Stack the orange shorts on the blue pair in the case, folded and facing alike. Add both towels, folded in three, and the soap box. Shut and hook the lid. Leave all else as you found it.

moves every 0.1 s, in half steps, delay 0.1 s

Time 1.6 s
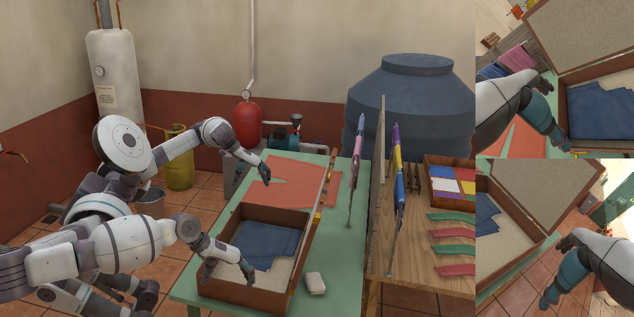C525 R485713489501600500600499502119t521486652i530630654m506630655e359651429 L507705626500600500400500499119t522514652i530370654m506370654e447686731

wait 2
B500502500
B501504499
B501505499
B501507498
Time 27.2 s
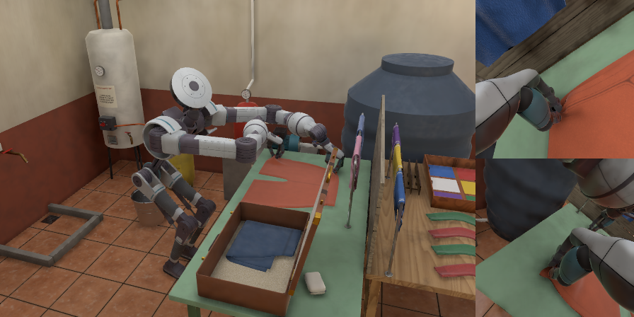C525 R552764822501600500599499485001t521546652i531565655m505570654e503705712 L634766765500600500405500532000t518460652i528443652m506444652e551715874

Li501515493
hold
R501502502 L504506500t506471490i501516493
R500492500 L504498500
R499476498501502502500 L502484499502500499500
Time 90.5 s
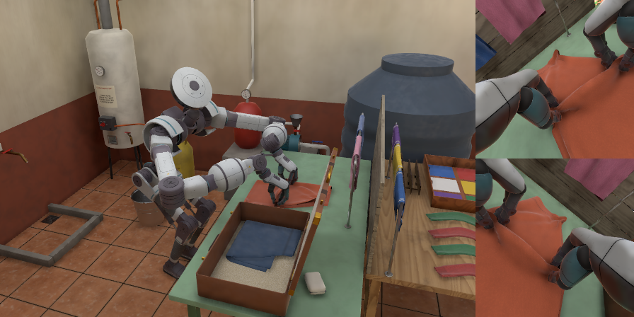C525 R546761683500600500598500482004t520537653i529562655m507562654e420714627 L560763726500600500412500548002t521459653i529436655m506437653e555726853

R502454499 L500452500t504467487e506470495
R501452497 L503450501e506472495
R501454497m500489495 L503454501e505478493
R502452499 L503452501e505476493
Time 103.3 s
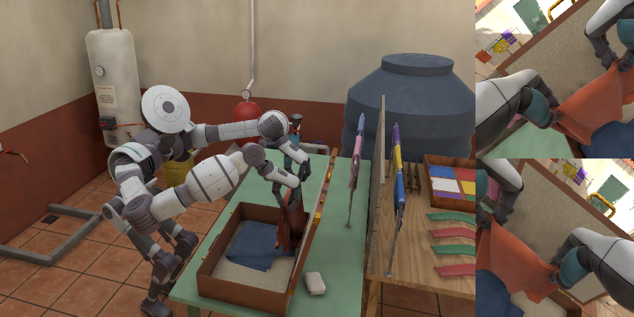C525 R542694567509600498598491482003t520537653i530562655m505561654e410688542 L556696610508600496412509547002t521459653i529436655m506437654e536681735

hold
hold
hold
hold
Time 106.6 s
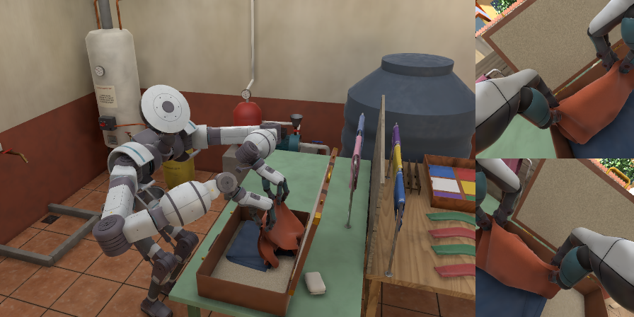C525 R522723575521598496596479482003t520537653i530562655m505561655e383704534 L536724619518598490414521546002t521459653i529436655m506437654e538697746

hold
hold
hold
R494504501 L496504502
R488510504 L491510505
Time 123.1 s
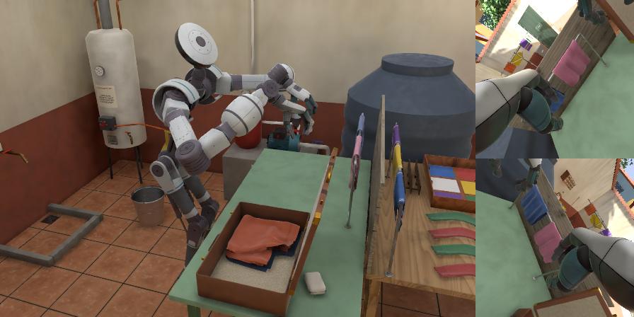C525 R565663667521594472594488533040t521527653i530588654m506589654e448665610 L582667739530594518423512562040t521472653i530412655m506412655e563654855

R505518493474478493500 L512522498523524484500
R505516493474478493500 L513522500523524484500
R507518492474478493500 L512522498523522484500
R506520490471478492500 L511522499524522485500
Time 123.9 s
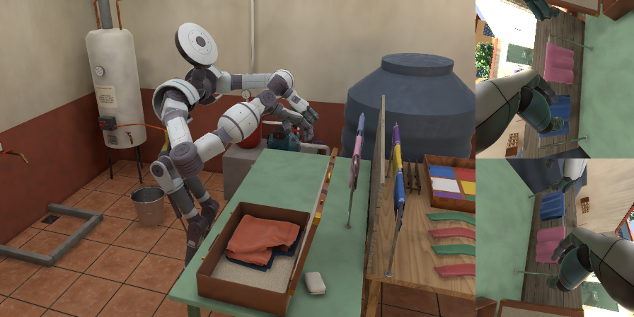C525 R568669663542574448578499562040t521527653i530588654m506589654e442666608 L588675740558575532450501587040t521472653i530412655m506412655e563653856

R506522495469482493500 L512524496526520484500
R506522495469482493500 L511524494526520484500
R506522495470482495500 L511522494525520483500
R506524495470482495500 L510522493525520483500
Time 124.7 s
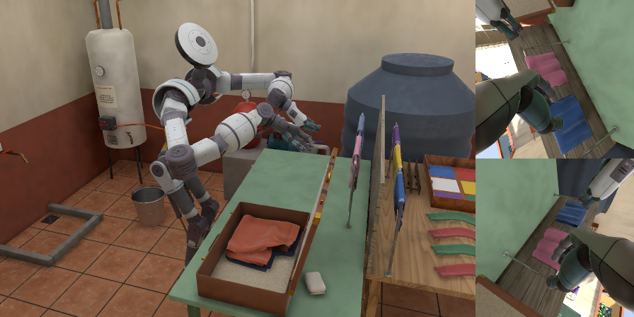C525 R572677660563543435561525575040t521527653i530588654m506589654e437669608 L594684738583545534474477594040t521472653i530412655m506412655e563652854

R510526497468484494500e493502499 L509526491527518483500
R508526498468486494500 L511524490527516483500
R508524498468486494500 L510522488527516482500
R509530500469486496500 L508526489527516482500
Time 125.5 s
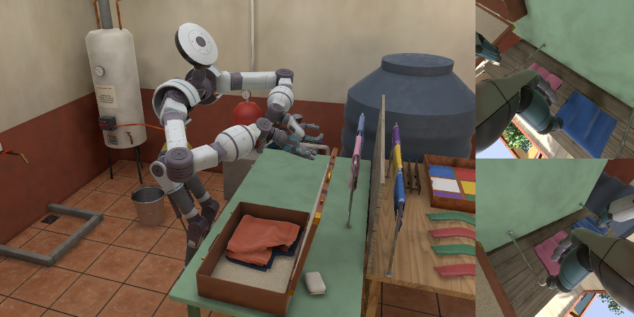C525 R577687659578508437549555568040t521527653i530588654m506589654e434672608 L598692732597509523485446583040t521472653i530412655m506412655e565650848

R510530502469488496500 L510524484528514481500
R512530501469488496500 L508524485529514483500
R512530501466490495500 L507524483529512483500
R513528502466490495500 L509522482528512481500
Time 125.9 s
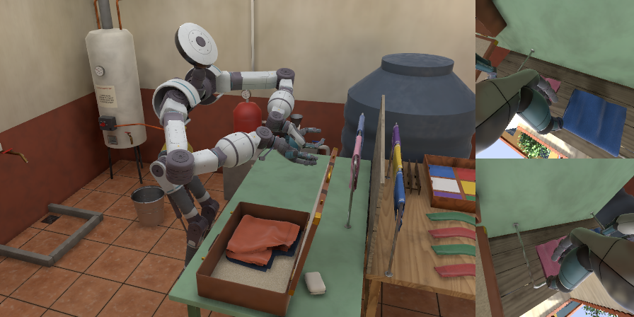C525 R580692659583492444545568557040t521527653i530588654m506589654e434675609 L600697729599492513485432572040t521472653i530412655m506412655e566648843

R512530501467490497500 L509524482529512483500e505490470
R512530501467490497500 L509524482529512483500e504488464
R511530503464490496500 L509522482528510481500e504490464
R513530502464492496500 L508524480529510483500e503494462
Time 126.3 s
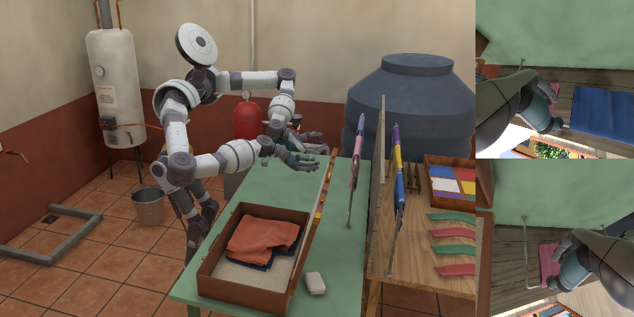C525 R582697660586477454544579542040t521527653i530588654m506589654e435678610 L602701725597477501480421558040t521472653i530412655m506412655e567646837

R513530502467492497500 L510524481529508483500e503492462
R513530502467492497500 L510522479529510483500
R513530502465492498500 L508522480530508480500
R515528503465494498500e514510506 L508522480530508480500
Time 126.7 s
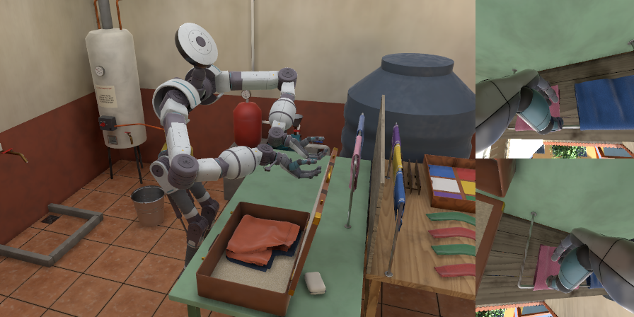C525 R585703661587464466544587523040t521527653i530588654m506589654e437682611 L604705720593465489472414542040t521472653i530412655m506412655e568645829

R515530503467494497500e515510508 L508524480529508483500
R513526502469494496500e513510507 L509520482527506483500
R510524502471496497500 L507518483524506485500e500510475
R508520503477496499500 L506514486519504488500e501524493
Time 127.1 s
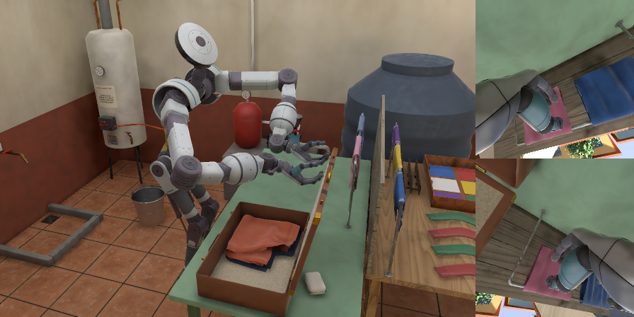C525 R588708662587456480546589504040t521527653i530588654m506589654e440684613 L606709715586456475462411525040t521472653i530412655m506412655e567644820

R506512503484498499500 L504510491514504493500e500524500
R503504501 L503502496507502496500e498510501
R500504500 L500502500
R500500500500500500500
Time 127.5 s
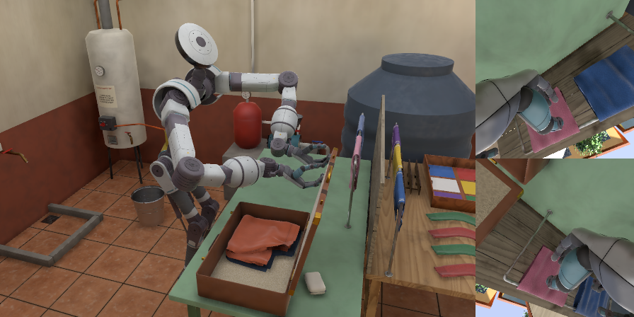C525 R590711663587453487547588493040t521527653i530588654m506589654e441686613 L606711713583453468457411517040t521472653i530412655m506412655e568648819

L498504501500500500500
L500502500
hold
R501498497 L501500497
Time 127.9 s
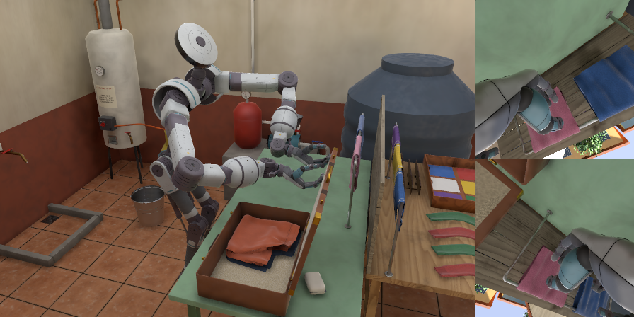C525 R590711663587453487547588493040t521527653i530588654m506589654e441686614 L606711713582453468456412517040t521472653i530412655m506412655e567648819

R500498496 L498500496
hold
L499500498
hold
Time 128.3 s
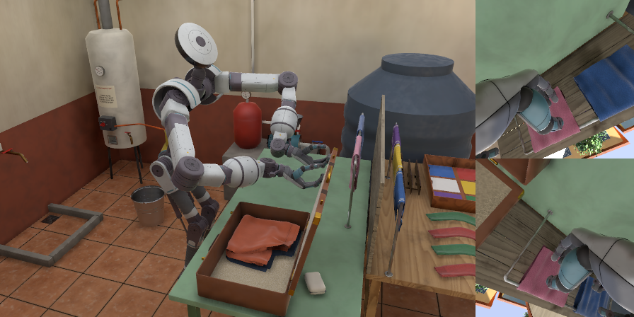C525 R590711662587453487547588493040t521527653i530588654m506589654e441685613 L606711712582453468456412517040t521472653i530412655m506412655e567648819

hold
R508506498t501497500i500503500m500503500 L507506496t500503500i500497500m500497500
R516514496t501495500i500505500m500505500 L516514492t500505500i500495500m500495500
R527524495 L526524484
R536530490500502500500 L533528481
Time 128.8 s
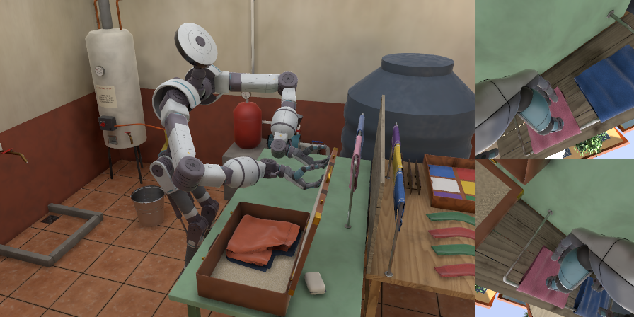C525 R591712662587453487547588493045t521525653i530591654m506591654e442686614 L608712712582453468456412517045t521475653i530409655m506409655e567649818

R543536491t500499500 L537534476
R545540490500502500500 L541538474
R546540489500502500500 L543540473e496524471
R545538488 L542538476e495522469
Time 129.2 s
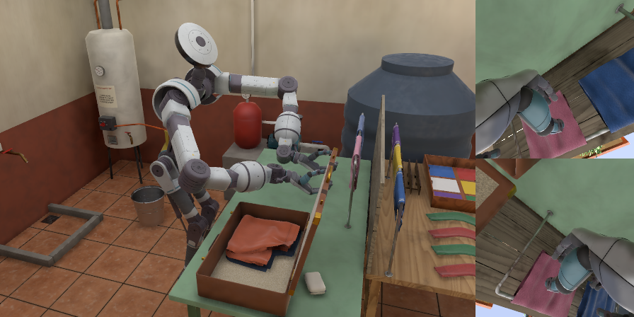C525 R600719660587453486547588493050t522523653i530593654m506593654e448691618 L615719707582453468456412517050t521477653i530407655m506407655e567655814

R544534489499502503500 L537536476
R538532491499502503500 L534532478
R530524493 L527526483
R521520496500502500500 L519518488
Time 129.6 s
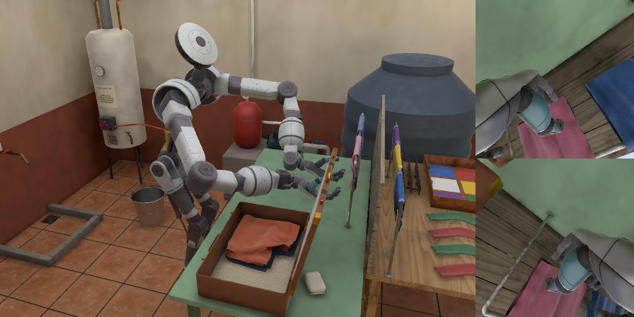C525 R610727658587453485546588491050t522523653i530593654m506593654e456696623 L624728701582453469456412518050t521477653i530407655m506407655e565661807

R510510497 L511508494
R503504501
hold
hold
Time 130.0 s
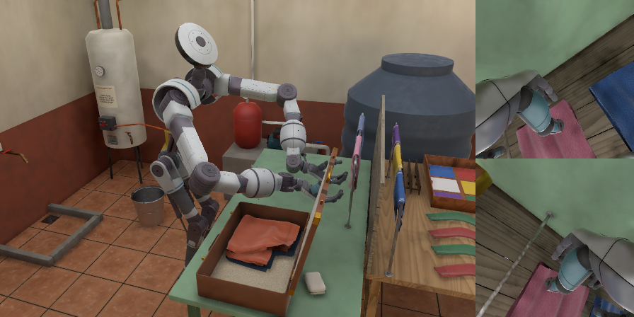C525 R612729657587453485547588491050t522523653i530593654m506593654e457697624 L626729700582453468456412517050t521477653i530407655m506407655e565662806

hold
hold
R505500497 L504500500
R512500496500502500500 L509500500
R520498494 L515502499
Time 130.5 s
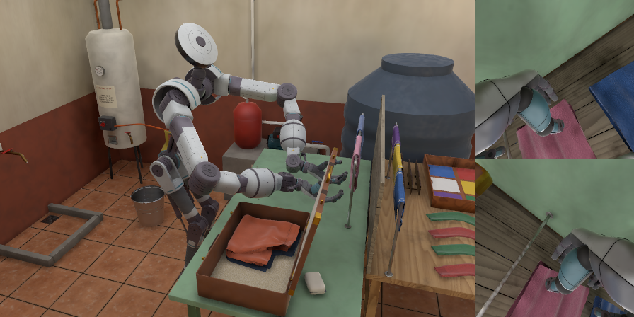C525 R612729657587453484546588491050t522523653i530593654m506593654e457697624 L626729700582453468456412517050t521477653i530407655m506407655e565662806

R524496494500504500500 L519502497e500514504
R526492493 L521502496e498520510
R526492493501504502500 L521502498e498522510
R527486491500504500500 L523498497e497512504
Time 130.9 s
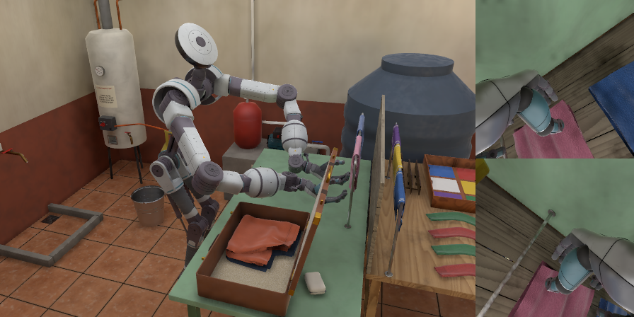C525 R616729656586453483546588490050t522523653i530593654m506593654e461698626 L630730699583453468457412517050t521477653i530407655m506407655e565665807

R523488492500504500500 L521500496
R521486493500504500500 L517500493
R520480494 L517494493
R513476495 L512488496
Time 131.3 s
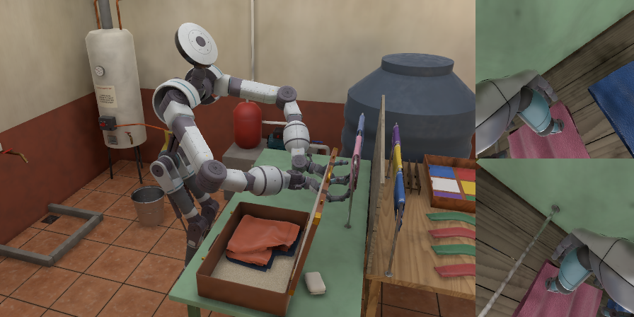C525 R622725654586453480546588489050t522523653i530593654m506593654e466696628 L635729698582453468456412517050t521477653i530407655m506407655e564666806

R505472497 L506482499
R500474500e503478489 L500480500
R498474501 L498478501
R500478500 L500480500
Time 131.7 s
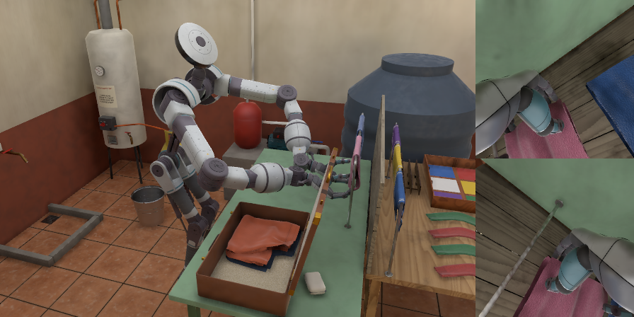C525 R623720654586453480546588489050t522523653i530593654m506593654e466693627 L636726698582453468456412517050t521477653i530407655m506407655e565665807

R502484499 L502482499
R502492499
hold
hold
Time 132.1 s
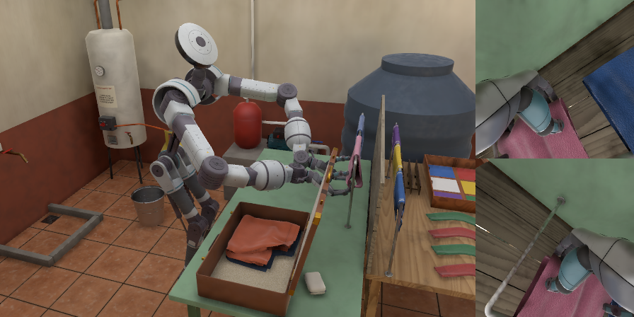C525 R623717654586453480546588489050t522523653i530593654m506593654e466691625 L636723698582453468457412517050t521477653i530407655m506407655e565663808

hold
hold
hold
hold
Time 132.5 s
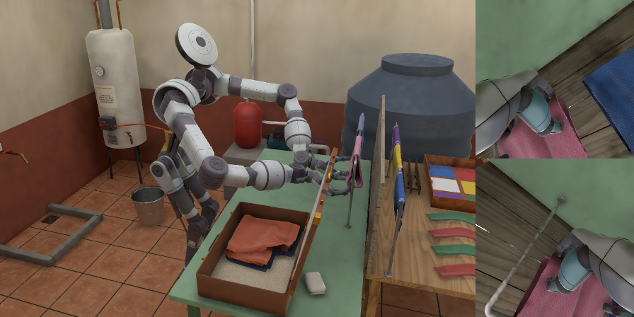C525 R623717654586453480546588489050t522523653i530593654m506593654e466691625 L636723698582453468456412517050t521477653i530407655m506407655e565663808

hold
hold
hold
hold
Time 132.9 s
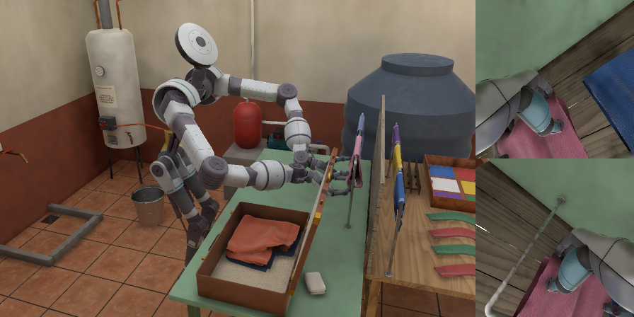C525 R623717654586453480546588489050t522523653i530593654m506593654e466691625 L636723698582453468456412517050t521477653i530407655m506407655e565663808

hold
hold
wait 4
R496502502t500502500m500499500 L496500500t500498500i500502500m500501500
R490506503t500505500i500496500m500496500 L494500501t500495500i500505500m500505500
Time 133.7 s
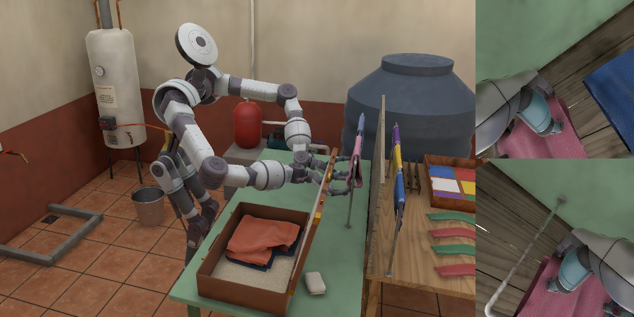C525 R623717654586453480546588489050t522523653i530593654m506593654e466691625 L636723698582453468456412517050t521477653i530407655m506407655e565663808

R484510504m500495500 L490502503t501492499i500505499m500503499
R482512505i500496500 L488502504t500499500i500502500m500501500
R481514507t500510498i500495499m500497499 L487502505t500499500i500502500m500501500
R481514507t501520496i500489498m500495499 L487502505t500492499i500507499m500504499e500494500
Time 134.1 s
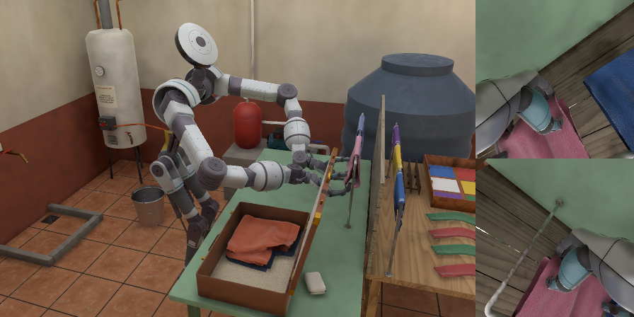C525 R620719655586453480546588489041t522527653i530589654m506589654e464693625 L633724699582453468457412517041t522472653i530411655m506410654e565663809

R484512504t501519496i500489498m500494499 L491502505t500501500i500501500m500501500
R488508504t501509498i500494499 L492500502t500502500i500498500
Rt500499501i500499501 Lm500499501
Rt499495502i500502501
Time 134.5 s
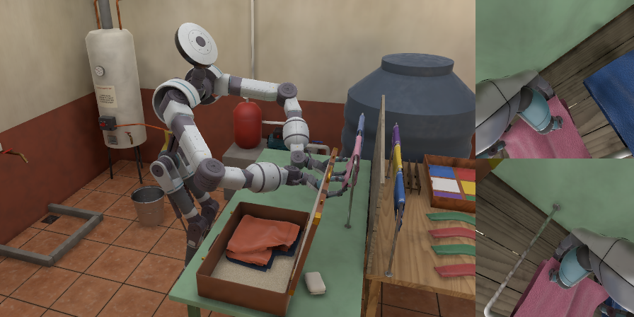C525 R617721655586453480546588489014t523546650i530578652m506583653e462694625 L632724699582453468456412517038t522471653i530414654m506412654e565662809

R500500500t499494502i500502501m500499501
hold
Rt499491502i500504501m500501501
Rt500489501i500507501m500505500
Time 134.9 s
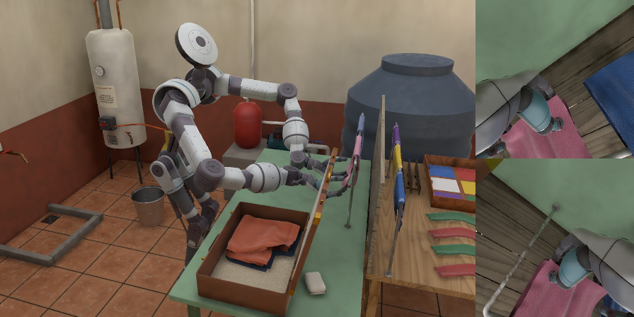C525 R617722656586453480546588489021t522540652i530580654m506582654e462694625 L631724699582453468456412517041t522473653i530412654m506412655e565662809

Rt500489501i500507501m500506500
Rt500494500
hold
Rt500499500
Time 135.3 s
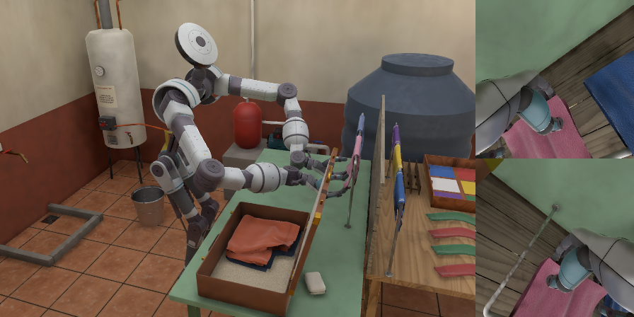C525 R617722656586453480546588489038t521529653i530588655m506588654e462694625 L631724699582453468456412517041t522473653i530412654m506412655e565662809

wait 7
R498502501t500502500i500497500m500498500 L500502500t500498500i500502500m500503499
R496506502t500505500i500494500m500496500 L498504501t500495500i500504500m500506499
R494508501m500496500 Li500504500m500505500
R494508501t500504500i500494500m500496500 L498502501i500504500m500504500
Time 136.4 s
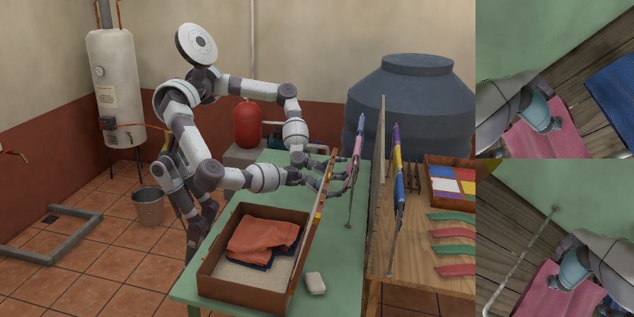C525 R616723656586453480546588489032t521532653i530583655m506585654e462694625 L631725700582453468457412517033t522469653i530415654m506416654e565663809

R494508501t500504500i500494500m500496500 L498502501t500497500i500504500m500504500
R495508503i500494500m500496500 L498504501i500504500m500505500
R495508503t500504500i500494499m500496500 L498504501t500497500i500504500
R495506503t500504500i500494500m500496500 L500504500t500497500i500504500m500504500
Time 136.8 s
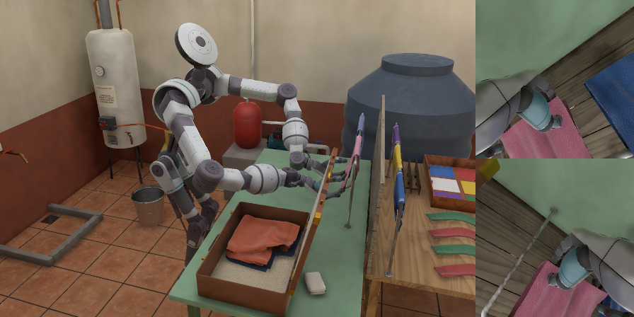C525 R615724656586453480546588489023t521535653i530577655m506581654e461695625 L631725700582453468457412517026t522466653i530419654m506421654e565663809

Rt500504500i500495500m500496500 L498504501t500497500i500504500m500505500
Rt500504500i500495500m500496500 Lt500497500i500505500
Rt500504500i500494500m500495500 L498502501t499497500i500505500m500505500
Rt500504500i500494500m500495500 Lt499496500i500505500m500505500
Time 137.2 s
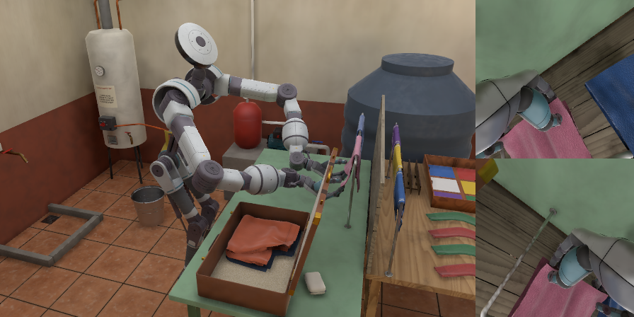C525 R615725656586453480546588489011t522540653i530570655m506575654e461695625 L631726700582453468456412517016t522463653i530425655m506427654e565663809

Rt500504500i500494500m500495500 L497504499i500505500m500505500
Rt500504500i500494499m500495500 L497504499t500496500i500505500m500505500
Rt500505500i500494499m500495500 Lt500496500i500505500m500505500
Rt500505500m500495500 L498502501t500496500i500505500m500505500
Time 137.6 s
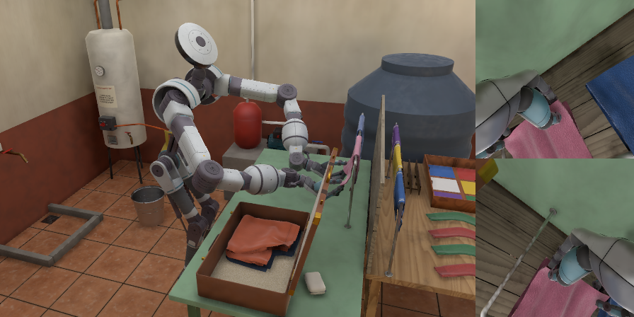C525 R615725656586453480546588489003t522543654i530565655m506569654e461696625 L630727700582453468456412517007t521459653i530430655m506432654e565664809

Rt500507500m500495500 Lt500496500i500505500m500505500
Rt500503499i500497499m500495500 Lt500496500i500506500m500505500
Rm500495500 Lt500495500i500506499
Rt501515495i499489496m500497498 Lt500494500
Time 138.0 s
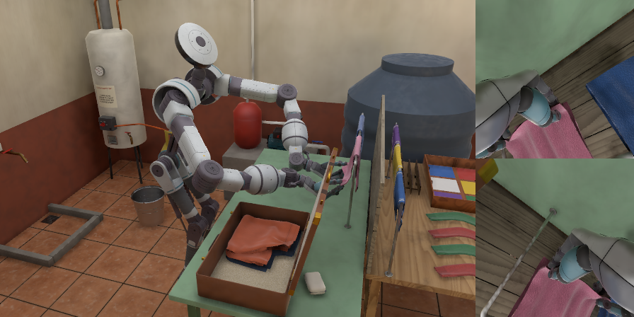C525 R615725656586453480546588489000t521544654i530564655m506564655e461696625 L630727700582453468456412517000t521456654i530435655m506438655e565664809

Rt502528491i499483493m501495496 Lt500497499i499503499
Rt504537486i498478490m501493495 Lt501486495i499511496m500505497
Lt503475491i498519493m501509496
Rt506525489i497486493 Lt504467486i498524489m501511494
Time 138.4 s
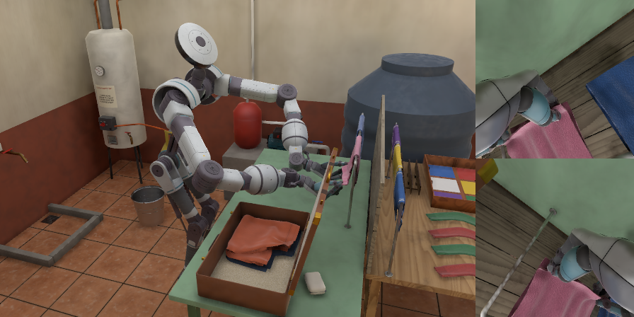C525 R615725656586453480546588489000t518554652i531555652m506562653e461696625 L630727700582453468456412517000t521455654i530437655m505439655e565664809

Li499523490
hold
hold
hold
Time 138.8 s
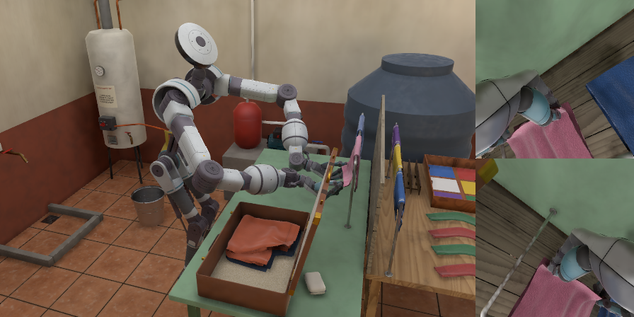C525 R615725656586453480546588489000t516555651i530556653m506564654e461696625 L630727700582453468456412517000t521455653i530439654m505441654e565664809

hold
hold
hold
hold
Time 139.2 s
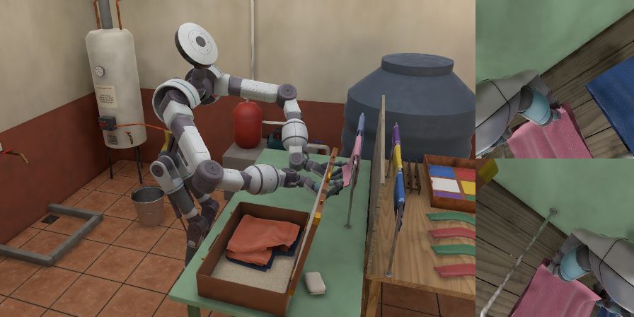C525 R615725656586453480546588489000t516555651i530556653m506564654e461696625 L630727700582453468456412517000t521455653i530439654m505441654e565664809

hold
hold
hold
hold
